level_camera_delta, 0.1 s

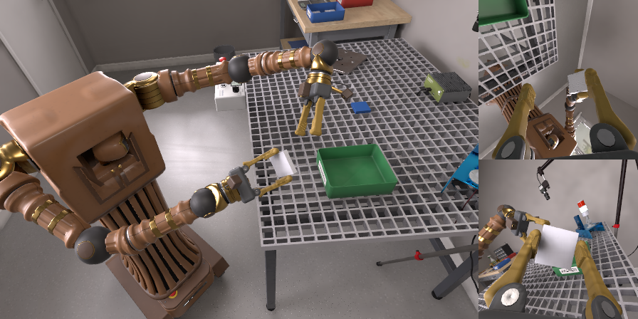R 57 520 481, 92 -24 31, 39 68 -62, 59. L 145 504 592, -26 70 -67, 22 -63 -74, 88. Camera 732, -6 71 70, 100 8 0

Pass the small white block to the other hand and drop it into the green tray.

R499507494482501515491 L535515535514499481460
